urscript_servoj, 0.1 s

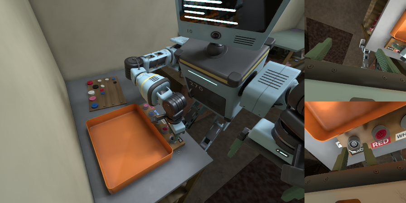R joints 121 4 -92 96 -83 86 -71, 402 69 69, -12 3 -99, -30 -96 0, 37. L joints 0 125 49 100 -59 97 -146, 461 363 299, 0 1 -100, 0 -100 -1, 110. Torso joints 356. Base. Camera 748 319 628, -48 -59 -65, -78 62 3
servoj([2.1138, 0.0722, -1.6103, 1.6796, -1.4534, 1.4953, -1.2409]) # right
rq_move(170) # right
servoj([0.0081, 2.1806, 0.8479, 1.7406, -1.0242, 1.6849, -2.5407]) # left
rq_move(0) # left
set_torso([0.356])
set_base([0.000, 0.000, 0.0000])

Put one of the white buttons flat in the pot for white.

servoj([2.1594, 0.1480, -1.6069, 1.7586, -1.4324, 1.5082, -1.2370]) # right
servoj([0.0059, 2.1819, 0.8475, 1.7422, -1.0245, 1.6826, -2.5391]) # left
set_torso([0.357])
set_base([0.000, 0.000, -0.0002])
